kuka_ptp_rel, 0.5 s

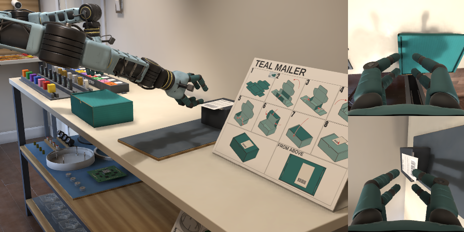R joints 77 63 -97 87 -163 18 75, 688 -348 957, 90 11 -42, -42 -5 -91, 24, tips 19 -20 131, 19 20 131, -19 20 131, -19 -20 131. L joints 79 30 -73 83 -98 97 -40, 531 114 974, 0 -7 -100, -2 -100 7, 23, tips 19 20 131, 19 -19 131, -19 -20 131, -19 19 131. Torso joints 702. Base. Camera -106 -1449 1275, 52 81 -28, 84 -54 -1

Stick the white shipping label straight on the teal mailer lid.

R: PTP_REL {A1 -15.17, A2 -7.78, A3 15.41, A4 -11.59, A5 -0.78, A6 -3.51, A7 -7.68}
R: GRIP(24.6)
L: GRIP(22.7)
